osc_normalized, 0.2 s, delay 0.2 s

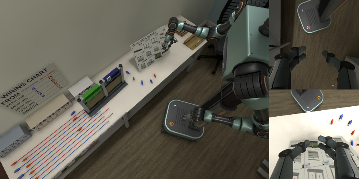R 430 -318 226, -3 17 -99, 58 81 12, 21, tips 0 -20 145, 12 19 146, -12 18 146. L 127 257 134, -6 -4 -100, -93 36 4, 44, tips 0 31 145, 12 -30 147, -12 -30 147. Base. Camera 437 640 1271, 13 -42 -90, -96 -29 0

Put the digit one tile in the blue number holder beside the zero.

[-0.183, -0.216, -0.074, -0.041, 0.010, -0.228, 0.67, 0.000, 0.000, 0.000, 0.000, 0.000, 0.000, 0.000, 0.000, 0.000, -0.001, -0.002, 0.001, 0.002, -0.002, 0.000, 0.30, 0.000, 0.000, 0.000, 0.000, 0.000, 0.000, 0.000, 0.000, 0.000, 0.000, 0.000, 0.000]
